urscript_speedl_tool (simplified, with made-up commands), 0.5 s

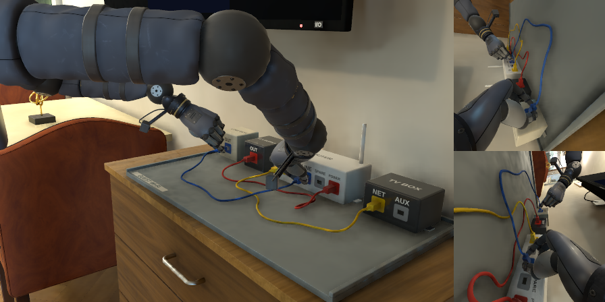R 163 348 940, 49 73 47, -62 -9 78, 4, tips 14 35 124, 16 63 126, 7 45 63, -10 43 56, -22 42 51. L -21 347 1177, 56 72 40, -56 -3 83, 5, tips 16 -33 124, 16 -61 126, 7 -46 62, -10 -43 56, -22 -42 51. Base. Camera 1247, 0 29 96, 100 0 0

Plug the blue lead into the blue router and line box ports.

right: speedl(in_tool([0.029, 0.007, -0.018, 0.12, -0.25, -0.07]), a=5)
right: rq_move(228)
right: set_thumb([0.002, -0.009, 0.000])
right: set_index([0.000, 0.003, 0.000])
right: set_middle([0.000, -0.002, 0.012])
right: set_ring([0.001, -0.004, 0.012])
right: set_little([-0.001, -0.003, 0.008])
left: speedl(in_tool([-0.052, -0.034, -0.070, 0.02, -0.01, 0.02]), a=5)
left: rq_move(220)
left: set_thumb([-0.003, 0.010, 0.001])
left: set_index([-0.002, -0.010, -0.001])
left: set_middle([-0.001, 0.003, 0.019])
left: set_ring([0.001, 0.005, 0.018])
left: set_little([0.001, 0.006, 0.012])
set_base([0.000, 0.000, 0.000])
